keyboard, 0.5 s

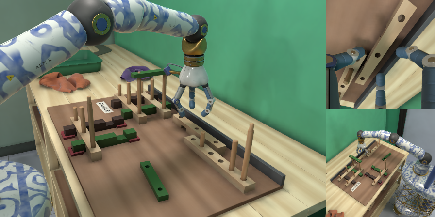R 102 373 849, 5 100 3, 87 -5 48, 59, tips 0 -39 146, 33 19 146, -32 18 146. Base. Camera 472, 1 40 92, 100 -2 0

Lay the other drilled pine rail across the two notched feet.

> d19 f16 s9 l1 x13 thumb 0 1 1 index 0 0 1 middle 0 0 1
